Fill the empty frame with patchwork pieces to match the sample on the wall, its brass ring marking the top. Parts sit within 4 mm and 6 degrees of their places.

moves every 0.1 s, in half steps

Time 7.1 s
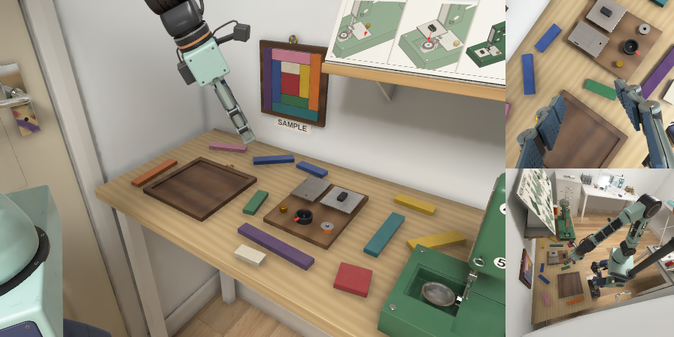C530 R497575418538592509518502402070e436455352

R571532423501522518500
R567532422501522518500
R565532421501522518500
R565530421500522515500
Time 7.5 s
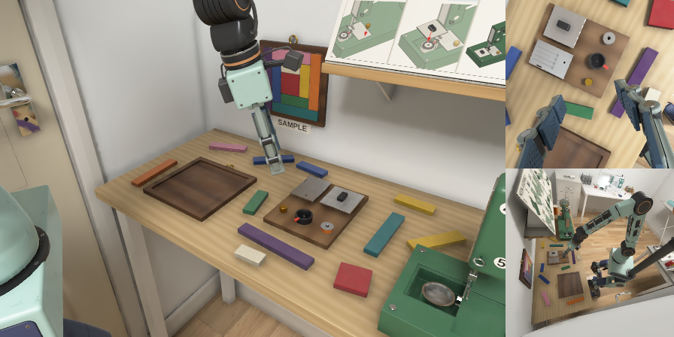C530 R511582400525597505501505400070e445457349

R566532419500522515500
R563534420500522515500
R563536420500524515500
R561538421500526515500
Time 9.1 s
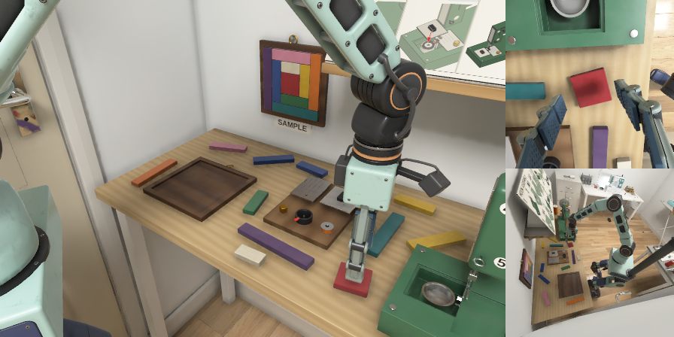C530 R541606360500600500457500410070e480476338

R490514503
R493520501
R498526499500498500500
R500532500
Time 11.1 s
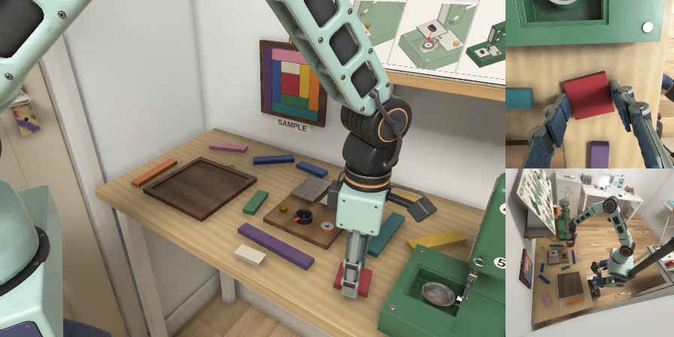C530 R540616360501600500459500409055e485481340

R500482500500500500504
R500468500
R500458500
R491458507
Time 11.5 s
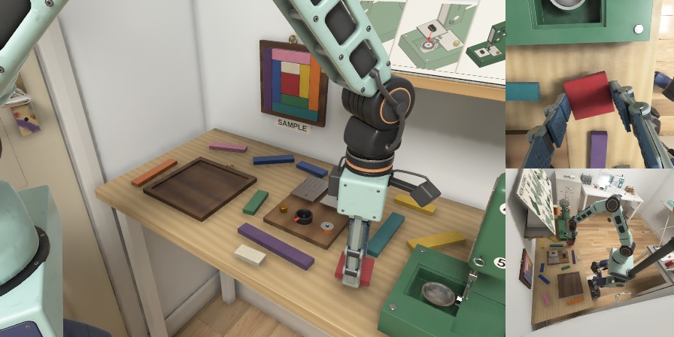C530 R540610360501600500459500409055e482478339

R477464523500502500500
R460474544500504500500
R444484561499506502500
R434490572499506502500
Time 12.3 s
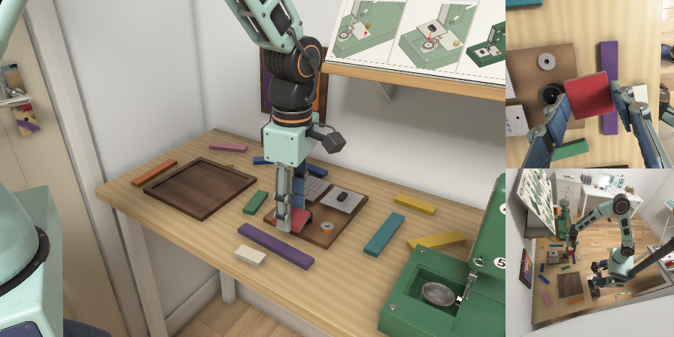C530 R514603388501600500451500413055e467468352

R424498579501506503500e470492537
R427498578500506500500e470494537
R427500578500506500500e471496540
R427500578502506501500
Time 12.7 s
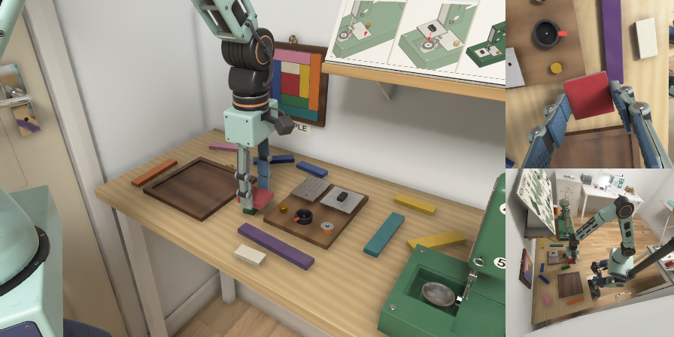C530 R498603406501600499447500415055e460467361

R427500578501506503500
R427500578501506503500
R426502580502508501500
R425502577502508501500
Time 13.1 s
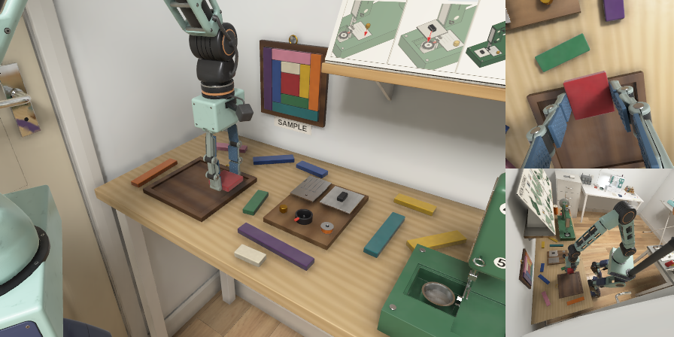C530 R482603423500600500442500419055e454468371

R428504576502506501500
R434510570502506501500
R446520558
R462526539500502500500
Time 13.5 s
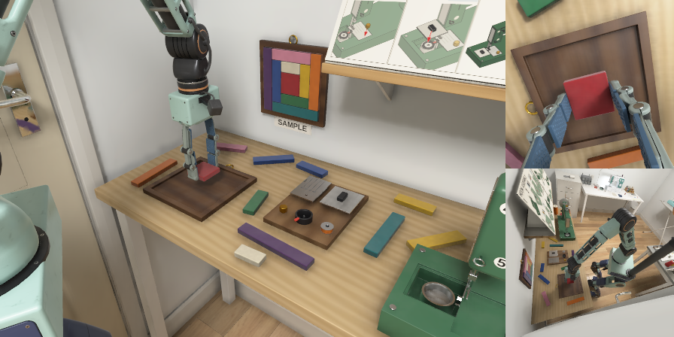C530 R469606437500600500439500421055e448471380

R482524518
R495516507
R499506502502500501500
R500502500
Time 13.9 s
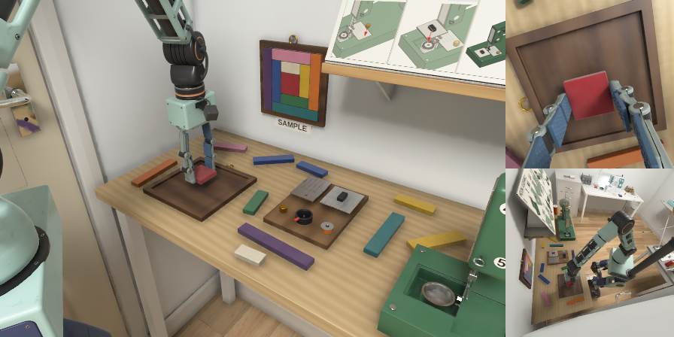C530 R467609439500600500439500421055e448473384

hold
hold
R497500497
R493500495498500499500
R495506496
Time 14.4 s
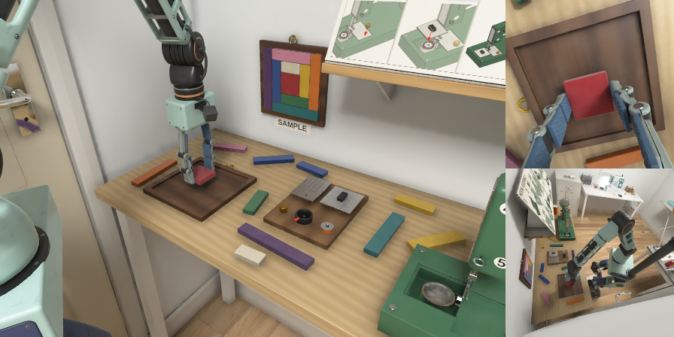C530 R467609438500600500439500421055e448473384

R499512497
R500518500
R500520500
R500516500
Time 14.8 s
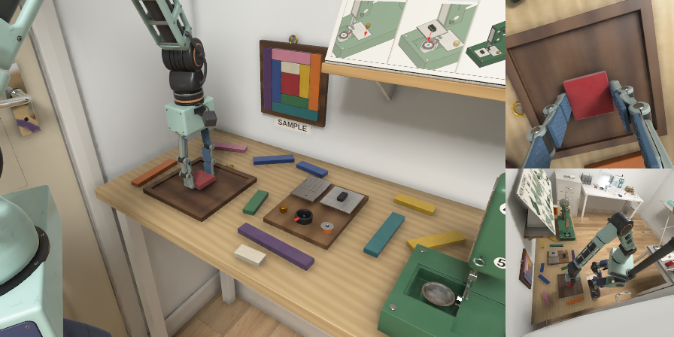C530 R467613438500600499439500421055e448475386

R500510500
R500506500
R500504500
R500502500
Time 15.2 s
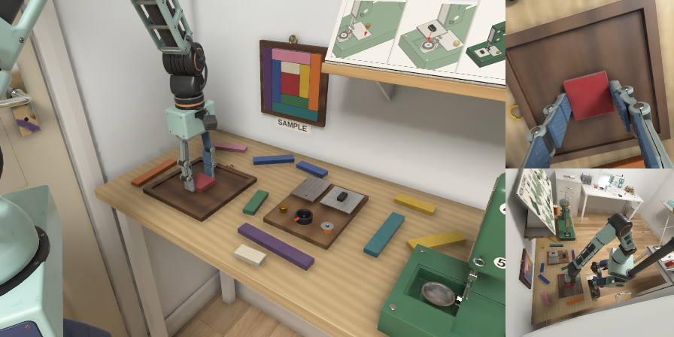C530 R467614438500600499439500421055e448476386

hold
hold
R500500500500500500515
hold
hold
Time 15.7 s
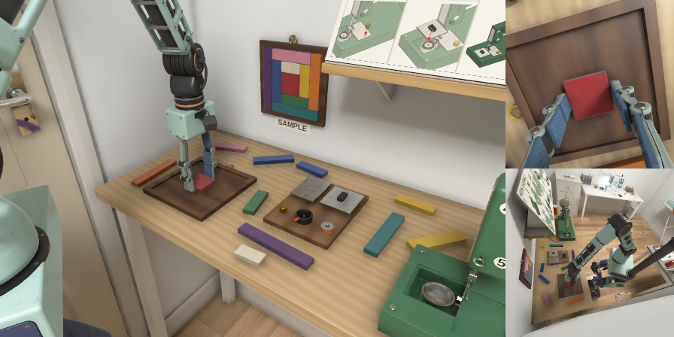C530 R467614438501600499439500421056e448476386

hold
hold
hold
R500498500
R500490500
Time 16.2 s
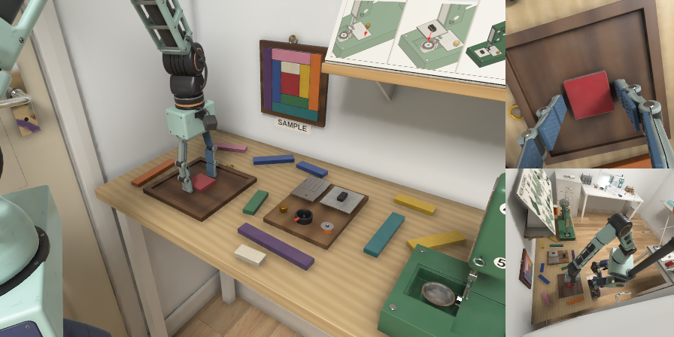C530 R467614438501600499439500421070e448476386

R500476500e502488484
R501460498
R502452494500498500500
R505460487500490500500
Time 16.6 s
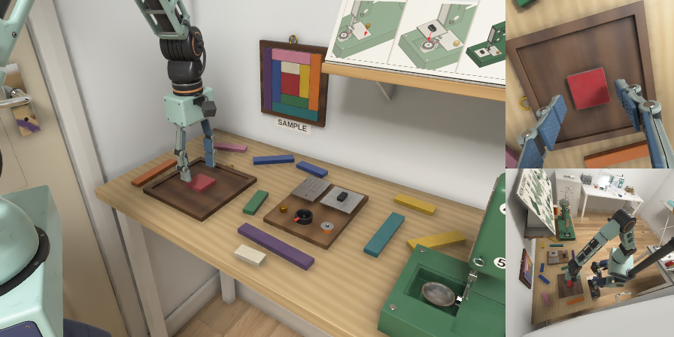C530 R467605437501600500440500420070e448472382

R511472479500482500500
R518482466500472500500
R523490455499466502500
R524494452499464502500
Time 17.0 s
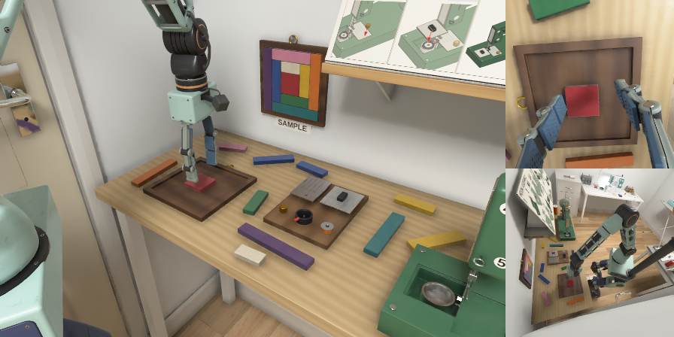C530 R471602429500600500459500409070e449468374

R524496452498462499500
R524496452498462499500
R525498450500462500500
R527498450500462500500
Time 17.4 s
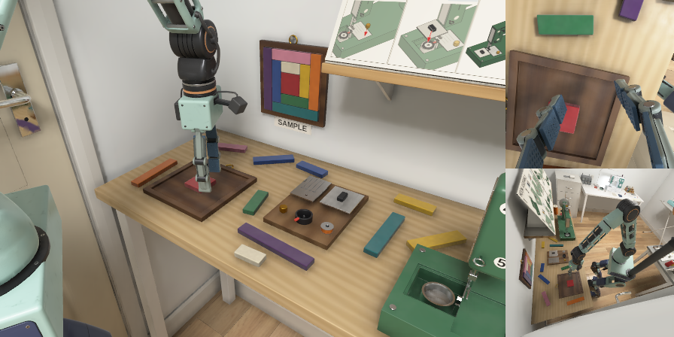C530 R476601418500600500487500401070e452465367

R525498450500462500500
R525498450500462500500
R524498452498464499500
R525500450498462499500
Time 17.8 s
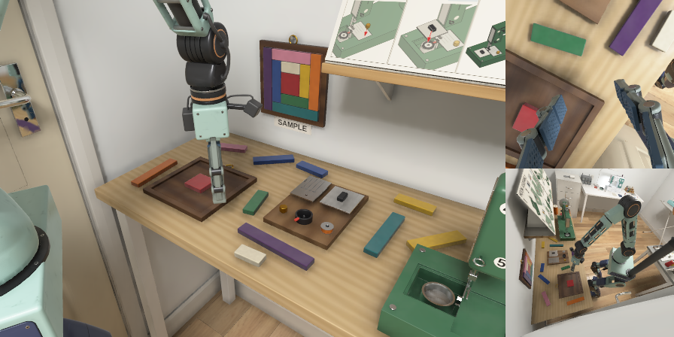C530 R481601407501600500516500401070e454463359

R524500452500462500500
R525500450500464500500
R524500452498464499500
R524500452498462499500
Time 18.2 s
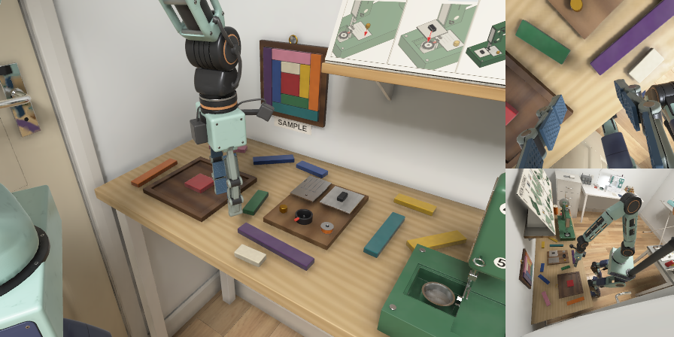C530 R487601397501600500543500410070e457462352

R525500450500462500500
R526500448500462500500
R524502452498462499500
R524504452498464499500
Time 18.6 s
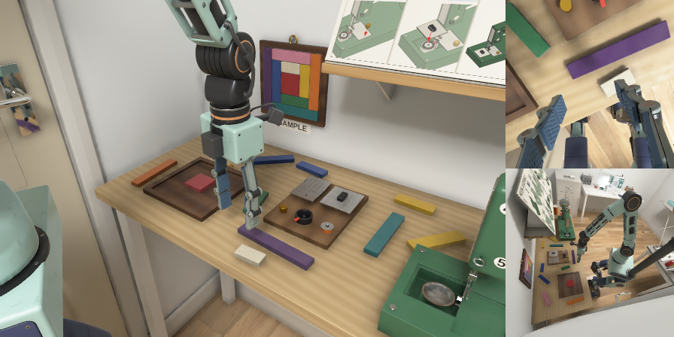C530 R492601386500600500567500426070e458461345

R523506453500464500500
R521508459500468500500e517506468
R517512468500476500500
R511516479498484499500
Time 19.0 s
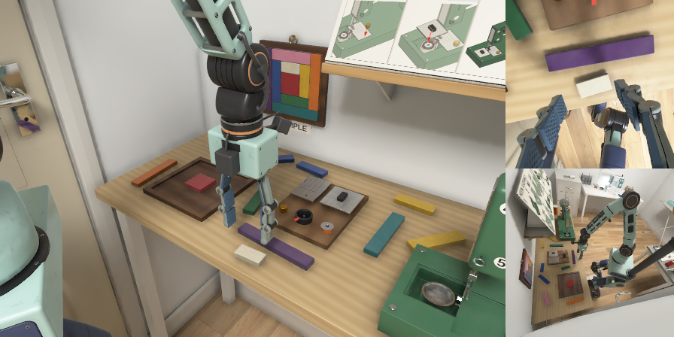C530 R496603377500600501582500442070e462462338

R505516489498492499500
R502510496
hold
R500500500500500500500
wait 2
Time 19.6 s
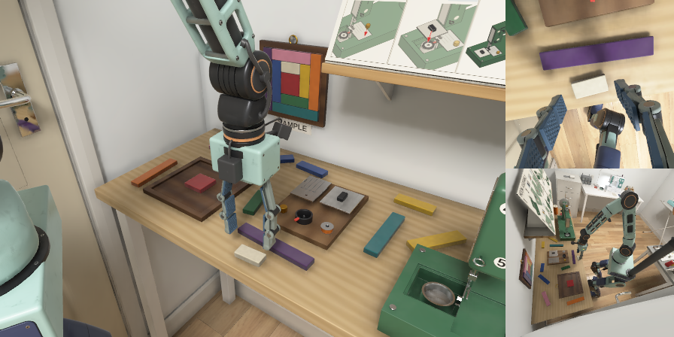C530 R496605376500600500583500444070e464463338

R498516499500498500500
R499532497
R499538497
R498534499
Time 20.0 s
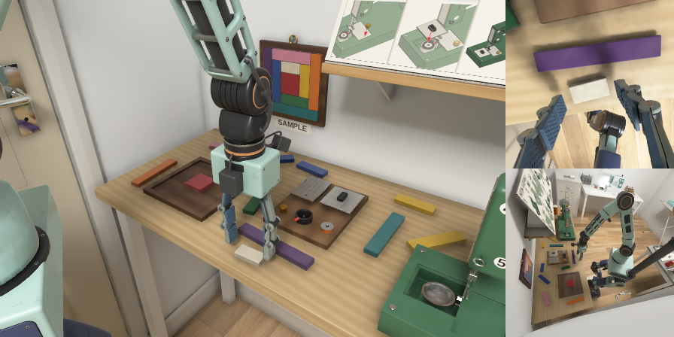C530 R496612376500600500584500445070e468466340

R500526500
R500518500
R500510500
R500506500
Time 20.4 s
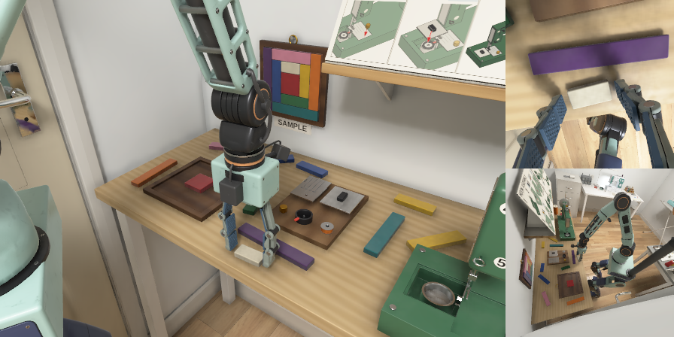C530 R496615376500600500584500445070e470468342

hold
hold
hold
R500500500500500500480
hold
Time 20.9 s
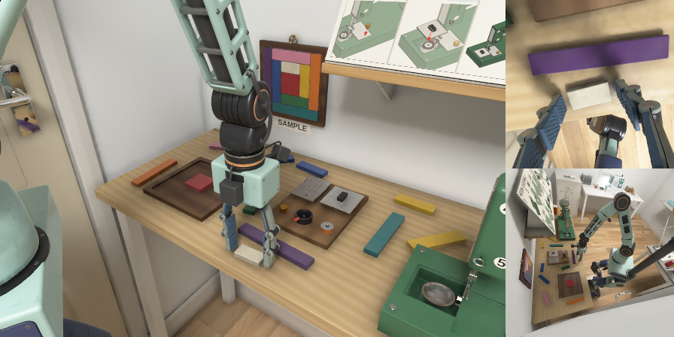C530 R496615376500600500584500445067e471469342

hold
hold
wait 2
R500494500500500500493
R500482500
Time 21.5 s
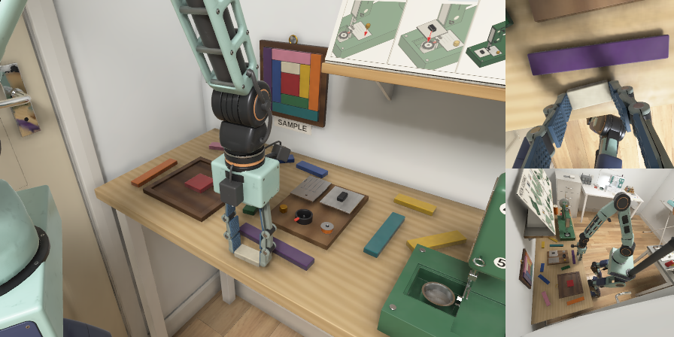C530 R496615376500600500584500445055e470468342

R500468500500500500504
R497454501
R494454515
R487462536
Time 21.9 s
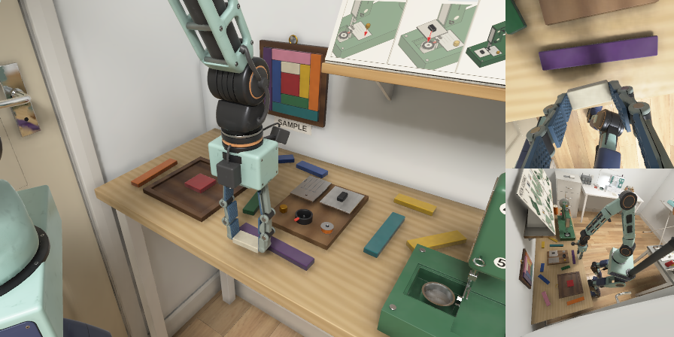C530 R496606377500600500584500445055e464464339

R480476563
R472486588500502500500
R466492603500504500500
R465496607500504500500
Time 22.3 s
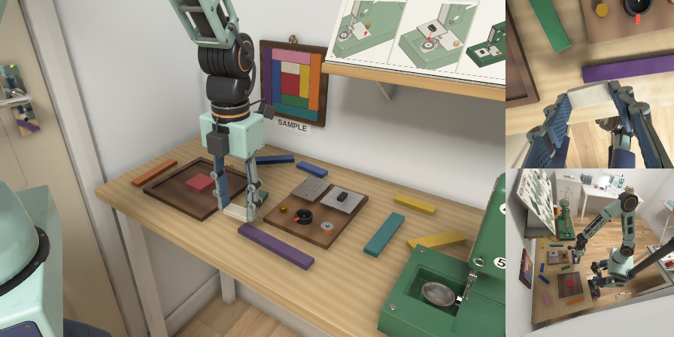C530 R490602395500600499583499444055e462464348

R465498607502504501500e511520552
R465498607
R466500605502502501500
R465500607502504501500
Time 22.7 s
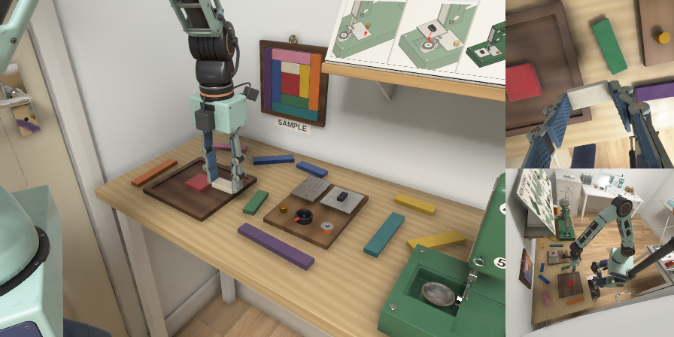C530 R484602415500600499582499442055e464469361

R466502605
R466502603502502501500
R470510594502504501500
R477520577
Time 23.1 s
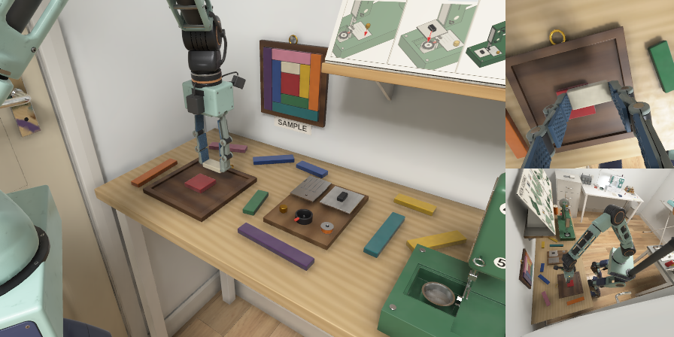C530 R476603441499600499580500439055e464476375

R485526548
R493526523503500499500
R497518507
R499508502
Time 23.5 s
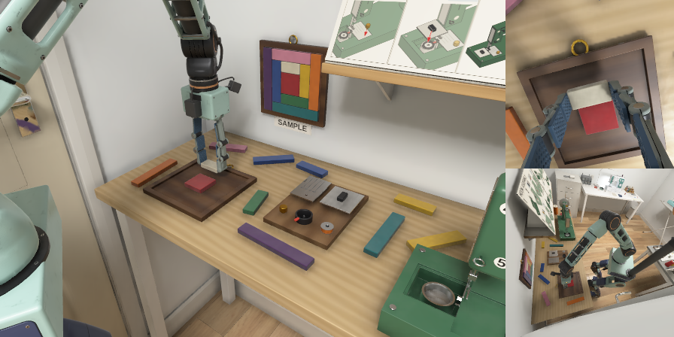C530 R474608448500600500579500439055e464481381

R500502500
hold
hold
R501506498
R503514497498500499500
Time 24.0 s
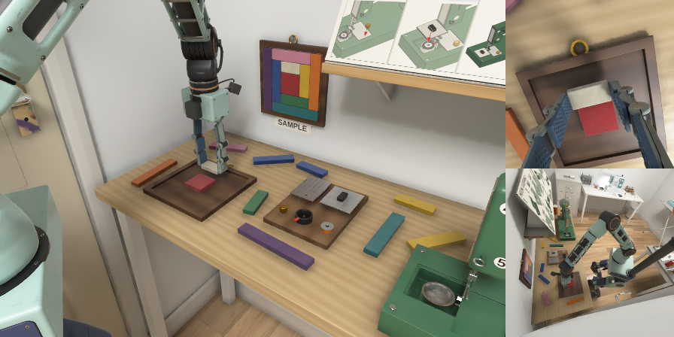C530 R474609447500600500579500439055e464481382

R503518497
R500518500
R498516499
R497512497
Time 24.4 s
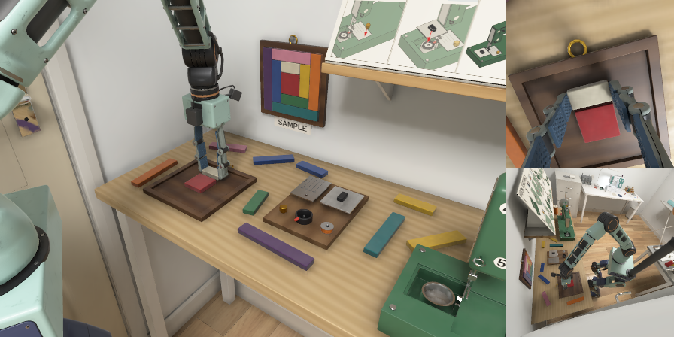C530 R474613447500600499579499439055e464484383

R498508495
R498504495
R497502497
R499502497
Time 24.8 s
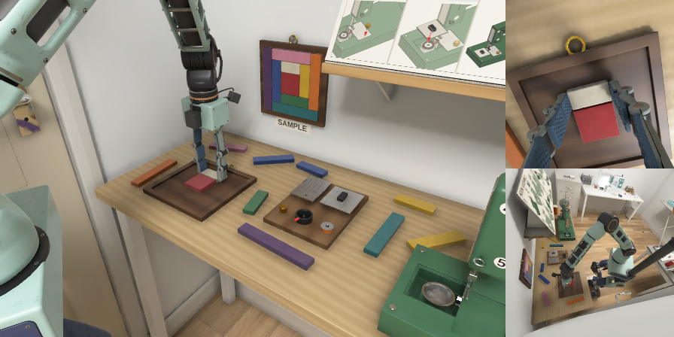C530 R473614446500600499579499439055e464483383

R499502497
hold
hold
R500502500
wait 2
R500502500500500500540
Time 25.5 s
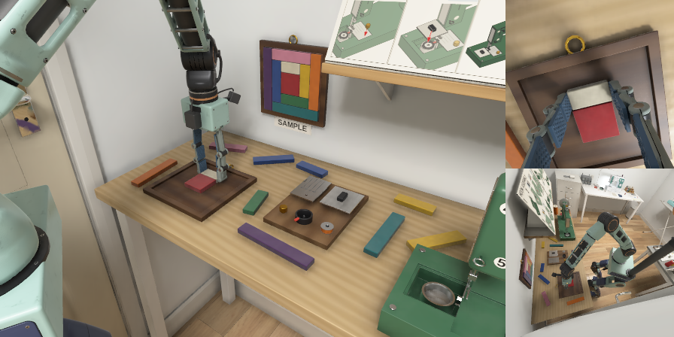C530 R473614446500600499579499439055e464483383

R500502500500500500540
R500502500500500500540
R500500500500500500533
hold
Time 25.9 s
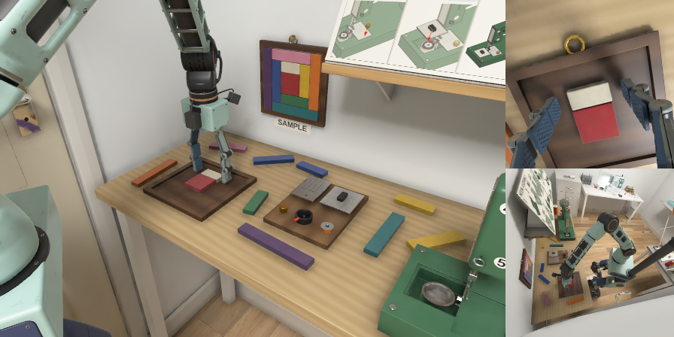C530 R473614446500600500579499439091e464484383

hold
hold
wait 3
R500494500
R500482500
